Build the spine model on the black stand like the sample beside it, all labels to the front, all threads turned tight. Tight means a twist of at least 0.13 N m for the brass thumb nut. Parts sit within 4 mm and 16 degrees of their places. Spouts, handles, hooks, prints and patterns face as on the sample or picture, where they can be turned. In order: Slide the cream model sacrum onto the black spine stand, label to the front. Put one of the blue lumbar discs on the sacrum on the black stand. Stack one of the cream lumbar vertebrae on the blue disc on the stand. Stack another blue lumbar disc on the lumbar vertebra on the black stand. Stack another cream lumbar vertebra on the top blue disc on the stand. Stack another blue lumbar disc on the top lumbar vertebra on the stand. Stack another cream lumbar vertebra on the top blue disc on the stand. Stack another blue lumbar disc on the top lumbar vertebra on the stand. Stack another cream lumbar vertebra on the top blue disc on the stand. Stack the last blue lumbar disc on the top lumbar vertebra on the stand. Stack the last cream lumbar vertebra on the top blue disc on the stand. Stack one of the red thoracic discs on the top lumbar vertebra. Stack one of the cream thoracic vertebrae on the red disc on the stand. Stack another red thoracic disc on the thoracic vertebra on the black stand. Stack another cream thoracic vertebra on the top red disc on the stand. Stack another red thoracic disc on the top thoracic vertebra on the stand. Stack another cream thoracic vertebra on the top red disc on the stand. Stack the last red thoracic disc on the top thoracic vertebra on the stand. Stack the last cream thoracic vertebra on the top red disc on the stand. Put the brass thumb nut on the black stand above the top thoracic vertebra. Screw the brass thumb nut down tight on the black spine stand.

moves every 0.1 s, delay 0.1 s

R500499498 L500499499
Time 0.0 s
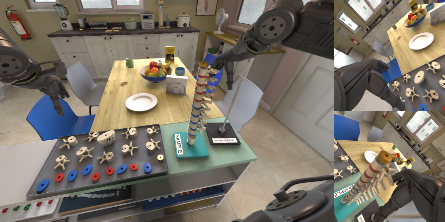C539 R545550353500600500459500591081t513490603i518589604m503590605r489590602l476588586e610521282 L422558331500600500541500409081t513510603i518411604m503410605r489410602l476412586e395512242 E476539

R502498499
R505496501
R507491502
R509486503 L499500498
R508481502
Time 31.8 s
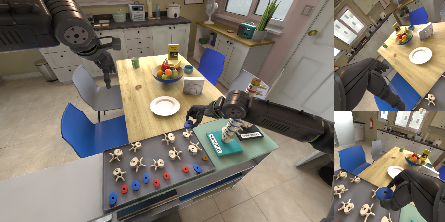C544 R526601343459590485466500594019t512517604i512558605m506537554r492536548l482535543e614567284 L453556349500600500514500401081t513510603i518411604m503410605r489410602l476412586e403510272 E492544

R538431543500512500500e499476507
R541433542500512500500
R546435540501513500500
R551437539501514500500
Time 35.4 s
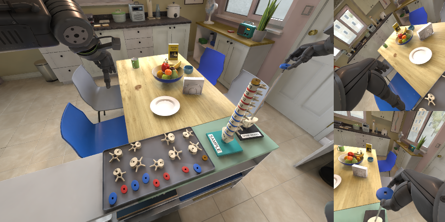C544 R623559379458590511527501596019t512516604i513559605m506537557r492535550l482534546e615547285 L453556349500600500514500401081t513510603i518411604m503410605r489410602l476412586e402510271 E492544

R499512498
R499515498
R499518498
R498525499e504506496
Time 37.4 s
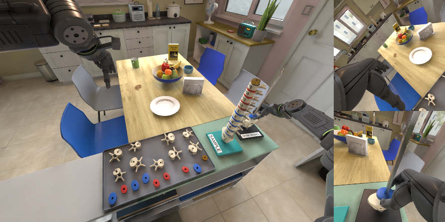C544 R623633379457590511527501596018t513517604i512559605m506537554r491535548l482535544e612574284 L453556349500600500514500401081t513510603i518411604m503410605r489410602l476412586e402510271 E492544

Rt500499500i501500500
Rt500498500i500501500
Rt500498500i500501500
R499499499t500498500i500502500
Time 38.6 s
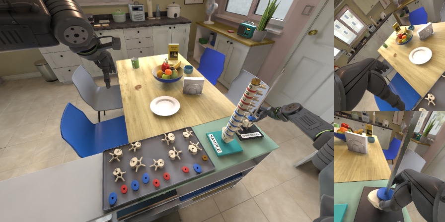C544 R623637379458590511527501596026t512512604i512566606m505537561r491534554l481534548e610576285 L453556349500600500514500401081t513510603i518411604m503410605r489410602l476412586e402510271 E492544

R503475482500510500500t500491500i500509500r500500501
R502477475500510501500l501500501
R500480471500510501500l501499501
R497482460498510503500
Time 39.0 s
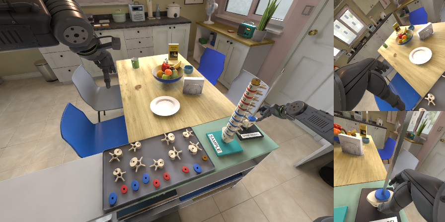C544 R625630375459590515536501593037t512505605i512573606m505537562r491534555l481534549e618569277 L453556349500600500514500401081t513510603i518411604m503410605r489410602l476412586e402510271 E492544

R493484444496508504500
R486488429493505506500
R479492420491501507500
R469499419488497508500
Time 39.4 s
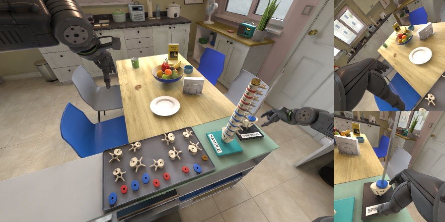C544 R623625361458589517545505589039t512504604i512575606m505537562r491534556l482533550e626559262 L453556349500600500514500401081t513510603i518411604m503410605r489410602l476412586e402510271 E492544

R461505422487493508500
R451510430487489508500
R441513439488487508500
R432516451489485507500
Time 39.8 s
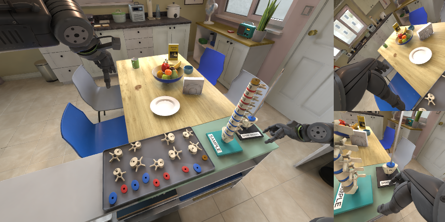C544 R613626336451587504540519590039t512504604i512575606m505537562r491534556l482533550e628547248 L453556349500600500514500401081t513510603i518411604m503410605r489410602l476412586e402510272 E492544

R424517464492485505500
R418518479495485503500
R414518494499487502500
R414517507503489501500
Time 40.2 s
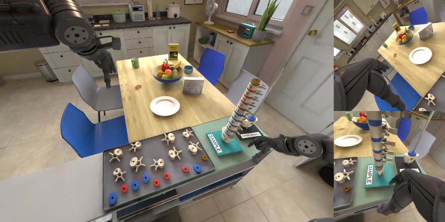C544 R591631323447584488525529592039t512504604i512575606m505537562r491534556l482533550e628546248 L453556349500600500514500401081t513510603i518411604m503410605r489410602l476412586e403510272 E492544

R415515518507492500500
R417513527511494499500e486549547
R419512534514496499500
R422511539515497499500
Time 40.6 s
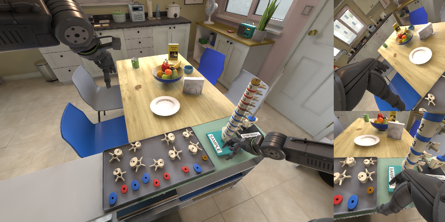C544 R564637327448584486514525596039t512504604i512575606m505537562r491534556l482533550e627559259 L453556349500600500514500401081t513510603i518411604m503410605r489410602l476412586e403510272 E492544

R424510544515498499500
R427509547514499499500
R430509549513499500500
R436509548510499500500e451540544
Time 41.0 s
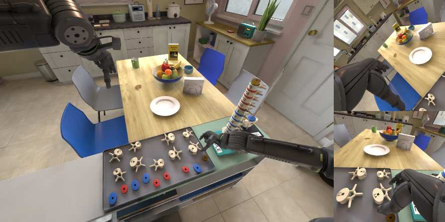C544 R540641340449586497511510599039t512504604i512575606m505537562r491534556l482533550e617575275 L453556349500600500514500401081t513510603i518411604m503410605r489410602l476412586e403510272 E492544

R444508544507499501500e453530539
R454508536505499501500
R464509526
R475508517
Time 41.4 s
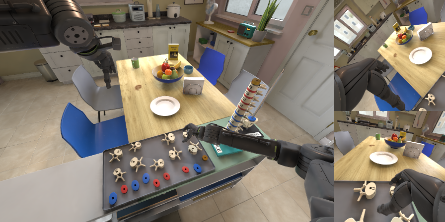C544 R521644354448585504510502600039t512504604i512575606m505537562r491534556l482533550e603586288 L453556349500600500514500401081t513510603i518411604m503410605r489410602l476412586e403510271 E492544

hold
R494503503
R498501501
hold
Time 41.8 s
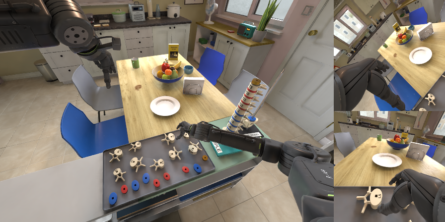C544 R515646359448585505509500600039t512504604i512575606m505537562r491534556l482533550e596590292 L453556349500600500514500401081t513510603i518411604m503410605r489410602l476412586e403510271 E492544

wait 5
R501500499
hold
hold
R501499499
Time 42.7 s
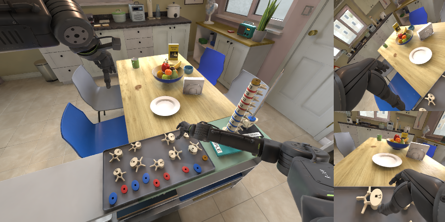C544 R515646359448585505510500600039t512504604i512575606m505537562r491534556l482533550e596590292 L453556349500600500514500401081t513510603i518411604m503410605r489410602l476412586e403510271 E492544

hold
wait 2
R490506500500500501500
R482513500500499501500
R478522501
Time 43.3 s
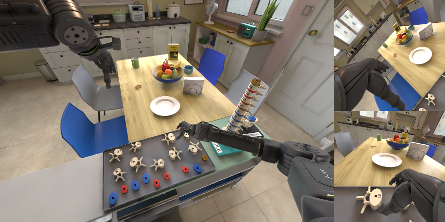C544 R515646359448585505510500600039t512504604i512575606m505537562r491534556l482533550e596590292 L453556349500600500514500401081t513510603i518411604m503410605r489410602l476412586e403510271 E492544

R480526501
R487525500
R493520499t501503500i501499500
R498513499t501506500i501497500
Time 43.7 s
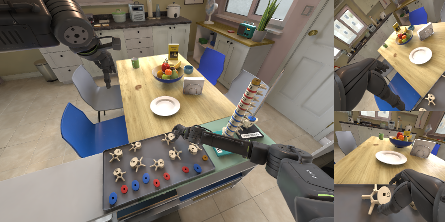C544 R509654360447585504509501600039t512504604i512575606m505537562r491534556l482533550e590595293 L453556349500600500514500401081t513510603i518411604m503410605r489410602l476412586e403510271 E492544

R499508498
R500503499t500504500i500496500
Rt500504500i500496500
Ri500496500
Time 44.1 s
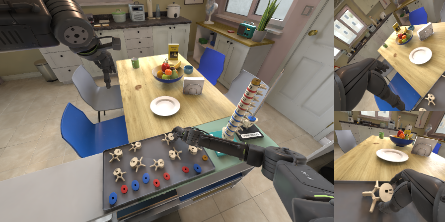C544 R508658360447585504509500600032t513509604i513571606m505537562r491534556l482533550e588597292 L453556349500600500514500401081t513510603i518411604m503410605r489410602l476412586e403510271 E492544

Rt500504500i500496500
hold
Rt500510499i500490499m500500498r500500498l500500499
Rt501517497i501483497m500500497l500500498
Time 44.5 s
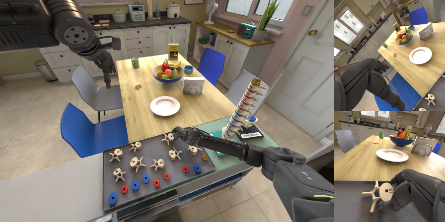C544 R508658360447585504509500600030t513511605i513569606m505537562r491534556l482533550e588597292 L453556349500600500514500401081t513510603i518411604m503410605r489410602l476412586e403510271 E492544

Rt501518497i502483497r500500497l501500498
R500498499t501519497i502481497m500500497l501501498
R497492496500502501500t501519497r500500498l501501498e500497502
R492485492500504501500m500500497r500500498l500500498
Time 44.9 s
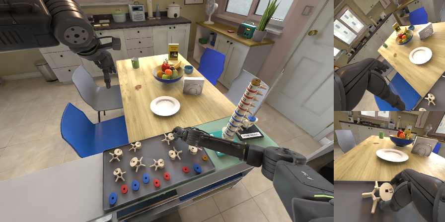C544 R508658360447585504509500600027t512513604i513567605m505537559r492534553l482533547e588597292 L453556349500600500514500401081t513510603i518411604m503410605r489410602l476412586e403510271 E492544

R479482482500505500500t502519496r500500498l500500498
R466482473500504500500
R456489467500503500500m500500498r500500498l500500498
R454495465500503500500e473519499
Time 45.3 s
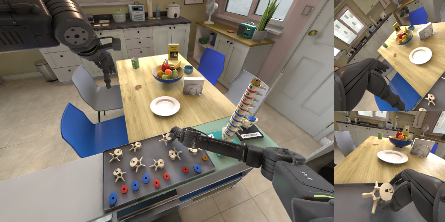C544 R503653356447585506513501599026t512513604i513568605m505537556r492534551l482534545e587598292 L453556349500600500514500401081t513510603i518411604m503410605r489410602l476412586e403510271 E492544

R458502469e472519498
R464506474500502500500t502518497i502480496m500501498r500501498l500501499e474517498
R472509480500502500500e477515497
R479510484501502500500e480513496
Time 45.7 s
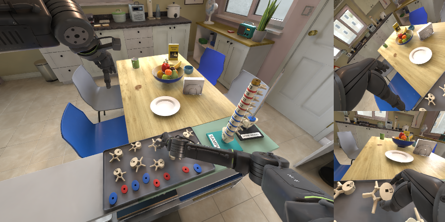C544 R490653346447585508516501599026t512513604i513568605m505537554r492534549l482534544e579604291 L453556349500600500514500401081t513510603i518411604m503410605r489410602l476412586e403510271 E492544

R487510489500502500500
R493510494t502515498i501486498r500501499
R498507497500501500500t500505500i500495500r500501500
R499505499t500499500i500501500r500499500
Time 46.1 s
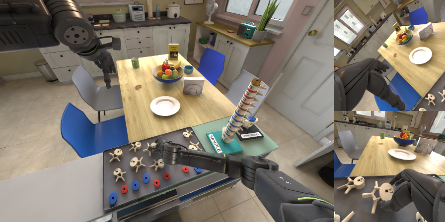C544 R484656342448585509518500598027t512513604i513567605m505538553r492535548l482535543e574608290 L454556349500600500514500401081t513510603i518411604m503410605r489410602l476412586e403510271 E492544

R501503499t500499500i500501500r500499500
Rt500499500i500502500
R501500499t500498500i500502500
Rt500494500i500505500m500500502r500500501l500500501
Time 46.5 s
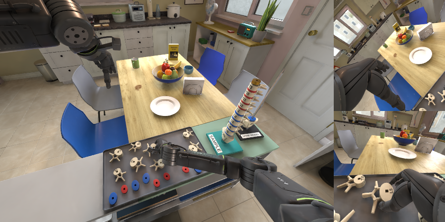C544 R484658342448585509518500598030t512510605i512569605m505538553r492534548l482535543e573608290 L453556349500600500514500401081t513510603i518411604m503410605r489410602l476412586e403510271 E492544

Rm500499505r500500503l501498502
Ri500502500m500498506l500499504
R500498499m500499506r500499505l500499503
R500489499m500500504
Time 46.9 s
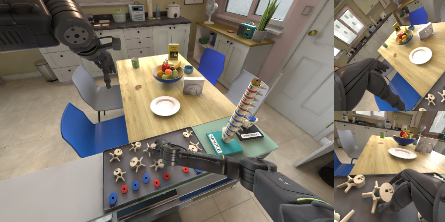C544 R484658342448585509518500598037t512505605i512574605m505537557r492534550l482533545e573608290 L453556349500600500514500401081t513510603i518411604m503410605r489410602l476412586e403510271 E492544

R500480499500498500500m500501503r500500504l500500501
R500478501497490500500m500500502r500500502l500500501
R500482502494480500500i500501500m500500501l500500501e514474520
R500487503492473500500r500500501l501500503e515467525
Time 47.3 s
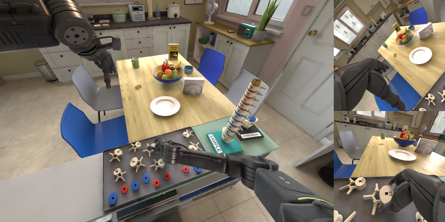C544 R484653342448585508516501599038t512504605i512573605m505537562r492534554l482533547e575607291 L453556349500600500514500401081t513510603i518411604m503410605r489410602l476412586e403510272 E492544

R501491503491470500500e512463527
R501493503493469500500
R500495503496469500500
R500497503500471501500
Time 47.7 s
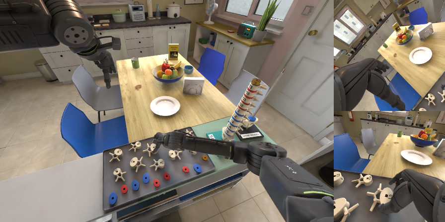C544 R484650342450585484486510598038t512504605i512574605m505536562r492534555l482533550e578596298 L453556349500600500514500401081t513510603i518411604m503410605r489410602l476412586e403510271 E492544

R500500502504473503500
R501503501507475505500
R501505501508478506500
R501506501507482504500
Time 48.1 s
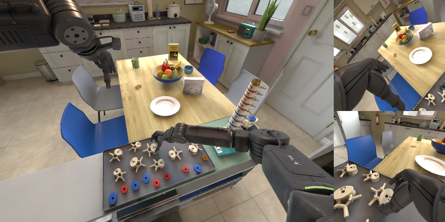C544 R484651342455584471456507590038t512504605i512574605m505536562r492534555l482533550e579588303 L453556349500600500514500401081t513510603i518411604m503410605r489410602l476412586e403510271 E492544

R500507501505487503500e490487510
R500508501502490501500
R500508500501491500500
R500510499
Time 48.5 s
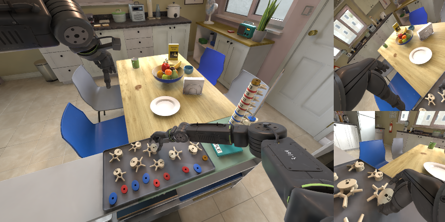C544 R484653343457584468441500581038t512504605i512574605m505536562r492534555l482533550e577585306 L453556349500600500514500401081t513510603i518411604m503410605r489410602l476412586e403510271 E492544

R500511499t500502500i500498500e493507499
R500510499t500504500i500496500e494507499
R500507498i500496500e496505499
Rt500504500i500495500e498504499
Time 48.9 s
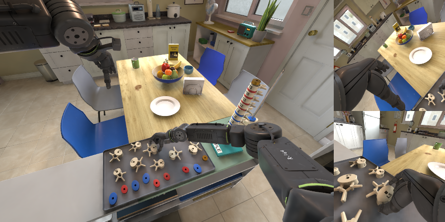C544 R484657343459585466437500578036t512506605i512573605m505536562r492534555l482533550e574586306 L453556349500600500514500401081t513510603i518411604m503410605r489410602l476412586e403510271 E492544

Rt500503500i500495500
Rt500503500i500495500
R500499499t500504500i500495500
Rt501502500i501497500
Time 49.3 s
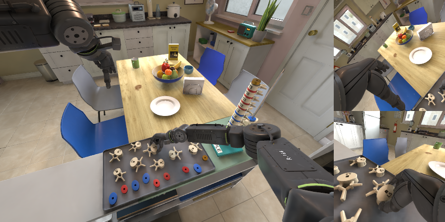C544 R484658343459585466437500578030t512509605i512567605m505536562r492534555l482533550e574586306 L453556349500600500514500401081t513510603i518411604m503410605r489410602l476412586e403510271 E492544

Rt501509499i501491499m500500499r500500499l500500499
Rt501516498i501485497m500500497r500500497l500500498
Rt501518497i502482496
R500497499t501520497i502481496m500500497l500500498
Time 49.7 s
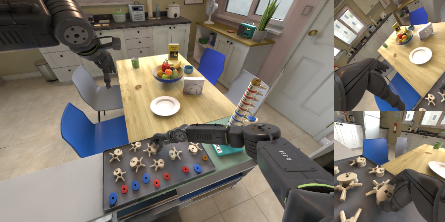C544 R484658343459585466437500578027t513511604i513565605m505537561r492534554l482533549e574586306 L453556349500600500514500401081t513510603i518411604m503410605r489410602l476412586e403510271 E492544

R501489499500503500500m500500497r500500498l501500498
R501479499500506500500r500500498e506478508
R503471499500511500500m500500497r500500498l500500498e512475507
R504466500500514501500e517485500
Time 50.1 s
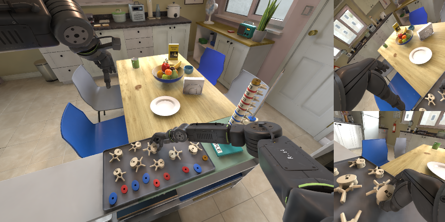C544 R484655343458585467439500579026t513511605i512564605m505537557r492533552l483533547e575584307 L453556349500600500514500401081t513510603i518411604m503410605r489410602l476412586e403510271 E492544

R505465501500517501500m500500498r500500498l500500498e521499492
R507462504500519501500m500500498r500500498
R513450510500525500500
R520435517500530500500m500501498r499501498l500501499
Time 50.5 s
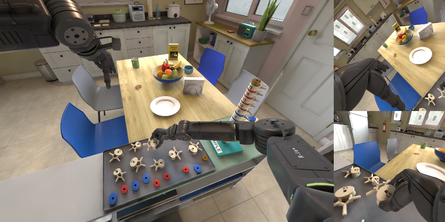C544 R485645344453585474452500588027t513511605i512564605m505537555r492533549l482533545e581581306 L453556349500600500514500401081t513510603i518411604m503410605r489410602l476412586e403510271 E492544

R528425522501533500500
R535422525501533501500e523478496
R540423526501531501500e522472498
R544425527500529501500r500501499l500501499e522468498
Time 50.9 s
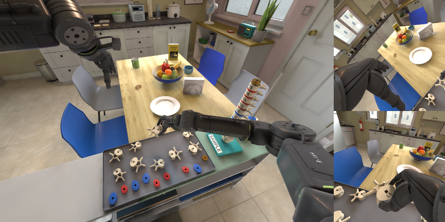C544 R492624350448585491484500599027t513511605i512564605m505538553r491534548l482534544e589579303 L453556349500600500514500401081t513510603i518411604m503410605r489410602l476412586e403510271 E492544

R548428526500527500500e520468497
R552431526500525500500e520467495
R555434524500524500500e520468493
R559436523499522500500e520469491
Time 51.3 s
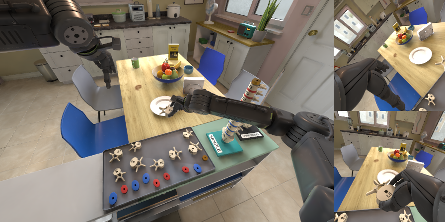C544 R507601360447584508514500599027t513511605i512564605m505538553r492535547l482535543e596569302 L453556349500600500514500401081t513510603i518411604m503410605r489410602l476412586e403510271 E492544

R562439522499521500500e520470489
R565442521499520500500e521471486
R568445520500519500500e521468484
R571448518500519500500e521467481 Le501501502
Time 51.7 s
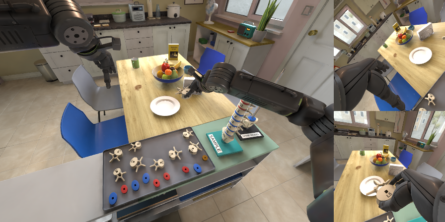C544 R526582368450584520537500593027t513511605i512564605m505538553r492535547l482535543e603559298 L453556349500600500514500401081t513510603i518411604m503410605r489410602l476412586e403510271 E492544

R574452516500518500500e521468478
R576455513500518500500
R579459511500517499500t500519496r500501500
R581463509500516499500e517485477
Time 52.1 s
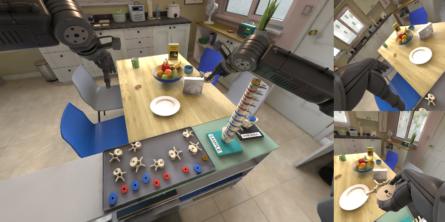C544 R549566374455584529555500584027t513511605i512564605m505538553r492535547l482535543e610549291 L453556349500600500514500401081t513510603i518411604m503410605r489410602l476412586e403510271 E492544

R583468507500515499500e516487477
R584472505500514500500e515489477
R586477503501513500500
R587482501501513500500
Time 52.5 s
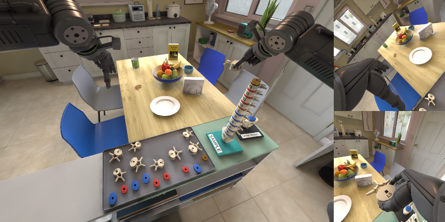C544 R575555378460584536568500573027t512512604i512565605m505538553r492536547l482535543e615545284 L453556349500600500514500401081t513510603i518411604m503410605r489410602l476412586e403510271 E492544

R587488499501512500500
R585494497500511499500
R576501497500509499500
R564506497500507499500
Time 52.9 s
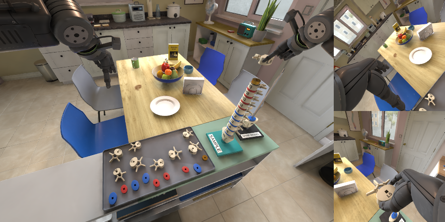C544 R603551378465584541577501564027t512512604i512565605m505538553r492536547l482535543e619545278 L453556349500600500514500401081t513510603i518411604m503410605r489410602l476412586e402510271 E492544

R548510499
R534511500501503499500
R520508500
hold
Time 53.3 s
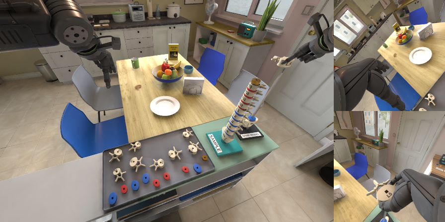C544 R621554378468584543581500559027t512512604i512565605m505538553r492536547l482535543e621547275 L453556349500600500514500401081t513510603i518411604m503410605r489410602l476412586e402510271 E492544

R502501499500501500500
hold
hold
hold
